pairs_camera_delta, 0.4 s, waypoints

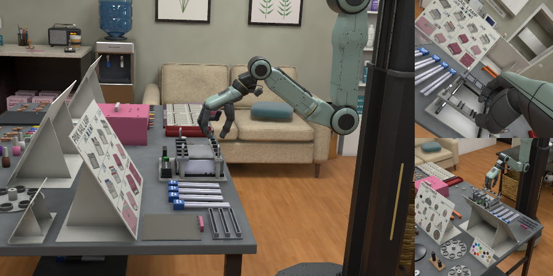R 28 -17 1671, -9 94 34, -99 -6 -10, 26, tips 19 33 148, 31 78 149, 8 79 149, -13 48 80. Base. Camera 577, 4 -96 -27

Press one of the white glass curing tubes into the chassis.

position x=+4 y=-102 z=-29 grip=-1 thumb thumb_x=+0 thumb_y=+0 thumb_z=+0 index index_x=+0 index_y=+0 index_z=+0 middle middle_x=+0 middle_y=-1 middle_z=+0 ring ring_x=+0 ring_y=+0 ring_z=-1 | base forward=+0 left=+0 turn_left=+0.0
